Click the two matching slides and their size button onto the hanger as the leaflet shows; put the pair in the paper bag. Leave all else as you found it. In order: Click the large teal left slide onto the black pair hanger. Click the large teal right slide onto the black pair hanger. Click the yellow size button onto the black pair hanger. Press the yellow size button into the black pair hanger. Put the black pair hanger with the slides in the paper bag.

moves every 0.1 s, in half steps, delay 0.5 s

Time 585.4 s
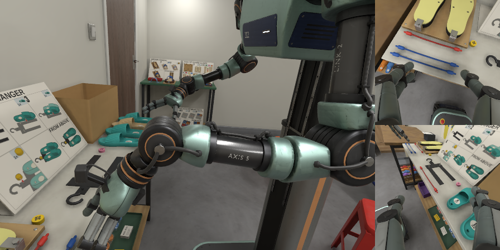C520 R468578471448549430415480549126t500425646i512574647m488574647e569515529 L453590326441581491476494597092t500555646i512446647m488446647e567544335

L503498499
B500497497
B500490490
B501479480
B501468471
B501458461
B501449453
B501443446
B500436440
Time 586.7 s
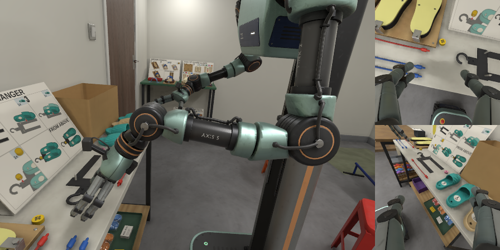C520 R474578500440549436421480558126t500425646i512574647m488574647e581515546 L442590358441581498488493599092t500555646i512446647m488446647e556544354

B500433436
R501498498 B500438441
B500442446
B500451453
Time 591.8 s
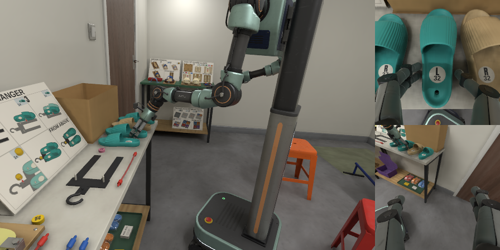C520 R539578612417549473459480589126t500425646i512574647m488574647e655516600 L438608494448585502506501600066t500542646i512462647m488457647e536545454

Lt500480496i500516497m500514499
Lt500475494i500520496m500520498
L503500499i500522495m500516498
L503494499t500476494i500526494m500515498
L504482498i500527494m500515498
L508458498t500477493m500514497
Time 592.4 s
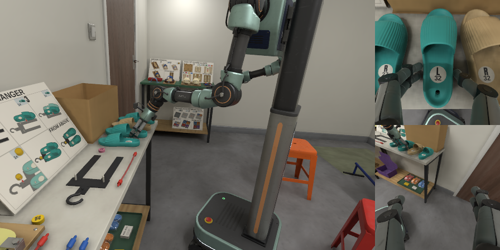C520 R539578612417549473459480589126t500425646i512574647m488574647e655516600 L438608495448585502506501600061t500539646i512464647m488458646e536546454

L514438497
L521426492502502501500
L524428487500506500500
L517444475500516500500
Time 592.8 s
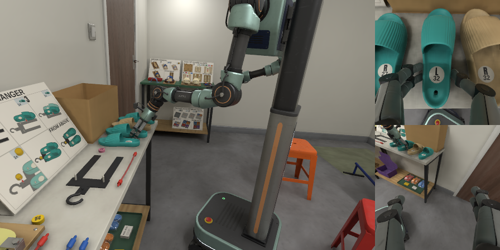C520 R539578612417549473459480589126t500425646i512574647m488574647e655516600 L438608495448586503506501600049t500532645i512466646m488466646e536546454

L508466465500526500500
L497482456500534500500
L492494453501536498500
L491498450501538498500
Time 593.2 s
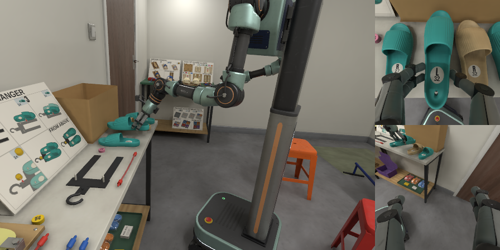C520 R539578612417549473459480589126t500425646i512574647m488574647e655515600 L440599494448586503506500600043t500530644i512469647m488470645e539545450

L491498450500540500500
L489498449500540500500
L491500450500538500500t500479494i500524493m500513498
L491498450502538501500
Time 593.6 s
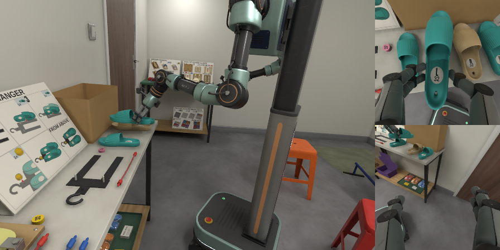C520 R539578612417549473459480589126t500425646i512574647m488574647e655516600 L443589489449586510520501598040t500528644i512471647m488471645e537542435

L489498449502540501500
L489498449500540500500
L490498452500538500500
L491496454500536500500
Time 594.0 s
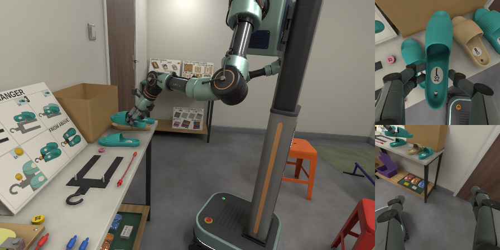C520 R539578612417549473459480589126t500425646i512574647m488574647e655516600 L441589478456586525550501586040t500528644i512471647m488471645e529530414

L492496460500532500500
L494498471500524500500
L497498482502516501500
hold
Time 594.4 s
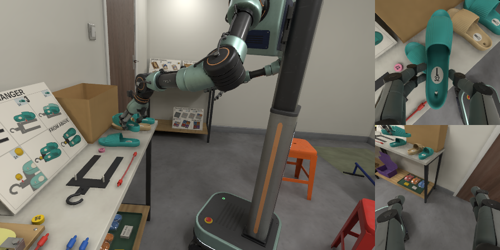C520 R539578612417549473459480589126t500425646i512574647m488574647e655516600 L439589468464586537573501569038t500528645i512472647m488472646e521516401

L502498497
hold
hold
hold
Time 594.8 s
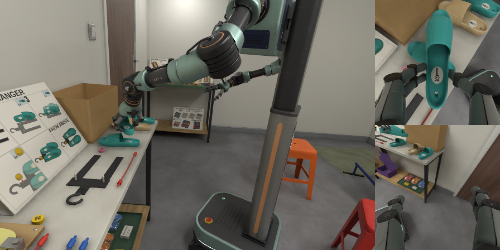C520 R539578612417549473459480589126t500425646i512574647m488574647e655516600 L437589460474586544586501551038t500528645i512472647m488473646e516509398

hold
hold
L503498502
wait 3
B499503499
B495510495
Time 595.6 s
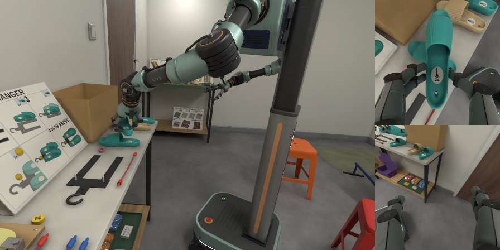C520 R539578612417549473459480589126t500425646i512574647m488574647e655516600 L436589459475586545588501548038t500528645i512472647m488473646e516508397

B490521490
B484533486
B480543482
B477551478
B475556475
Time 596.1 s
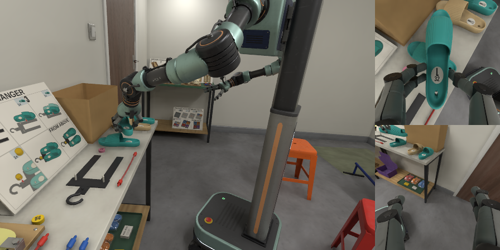C520 R539578612417549473459480589126t500425646i512574647m488574647e655516600 L436589459475586545588501548038t500528645i512472647m488473646e516508397

B473559474
B472560474
B473559474
B474556475
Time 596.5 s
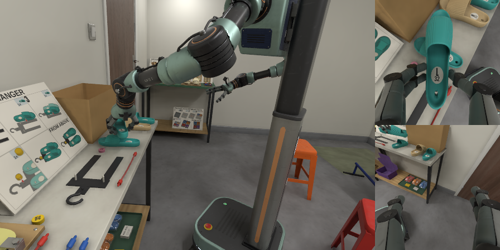C520 R543578600416549476463480591126t500425646i512574647m488574647e657515584 L434588452476586546590501545038t500528645i512472647m488473646e510508386

B477549478
B481542481
B486532486
B490521491
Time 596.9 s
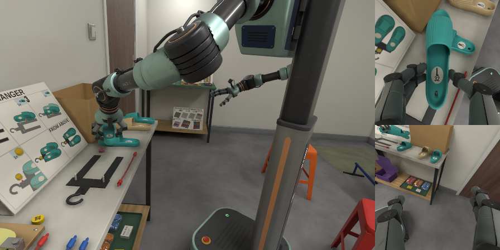C520 R546578577414549483470480593126t500425646i512574647m488574647e659516552 L427589436480586548593500538038t500528645i512472647m488473646e499508366

B496508496
hold
hold
hold
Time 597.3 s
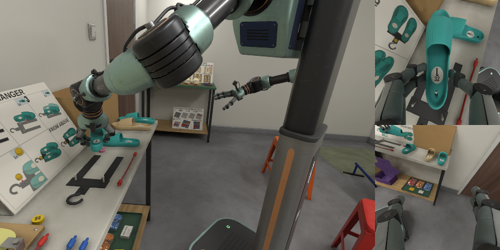C520 R549577553413549489477480595126t500425646i512574647m488574647e660516524 L419589422484585549595500531038t500528645i512472647m488473646e487508349

hold
hold
hold
hold
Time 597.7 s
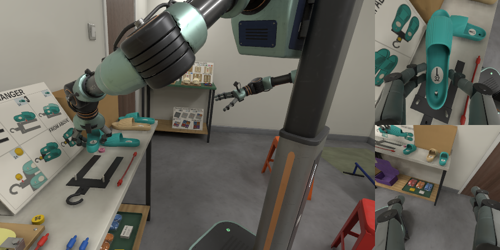C520 R549578551413549490478480595126t500425646i512574647m488574647e660516517 L418588421484586549595501530038t500528645i512472647m488473646e484508345

hold
L500498493500504500500
L496500483500510500500
L489502468500520500500
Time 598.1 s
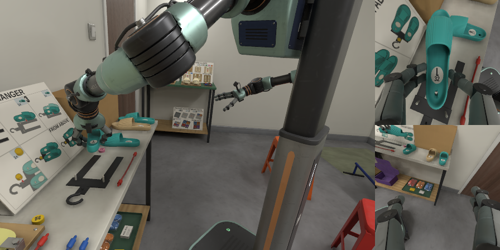C520 R549578551413549490478480595126t500425646i512574647m488574647e660516517 L418589421484586549595500530038t500528645i512472647m488473646e484508345

L486502458500526500500
L483502452500530500500
L483502455500530500500
L489500468500522500500
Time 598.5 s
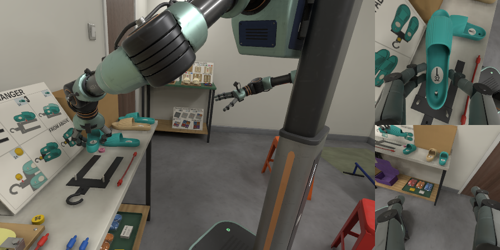C520 R549578551413549490478480595126t500425646i512574647m488574647e660516517 L418589420485586549596500528038t500528645i512472647m488473646e484508345

L495500481500514500500
L499498490
hold
hold
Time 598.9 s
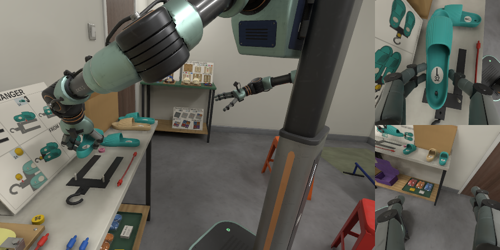C520 R549578551413549490478480595126t500425646i512574647m488574647e660516517 L415590411495586551600500509038t500528645i512472647m488473646e481506346

hold
hold
hold
hold
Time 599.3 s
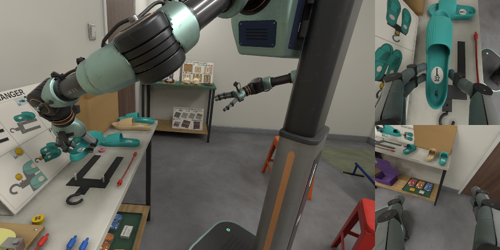C520 R549578551413549490478480595126t500425646i512574647m488574647e660516517 L413590408500586551600500500038t500528645i512472647m488473646e480507348

L499510494
L494526491500502500500
L492538490
L494546491
L497542493
L499532497
L501524498
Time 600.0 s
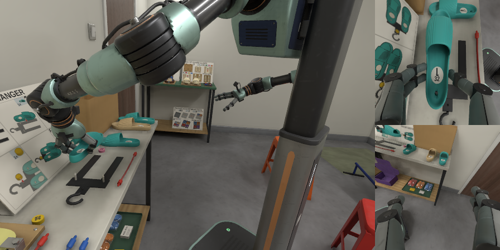C520 R549578551413549490478480595126t500425646i512574647m488574647e660516517 L413592407500586551600500500038t500528645i512472647m488473646e480508348

L503522499
L503524499t500476492i500525491m500512497
L503526499
L501526498
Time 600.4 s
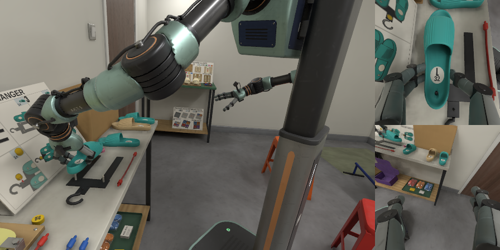C520 R549578551413549490478480595126t500425646i512574647m488574647e660516517 L412600406500586551600500500039t500528645i512472647m488472646e481516355

L501522498
L504524498
L504526498t500473491i500524494m500516496
hold
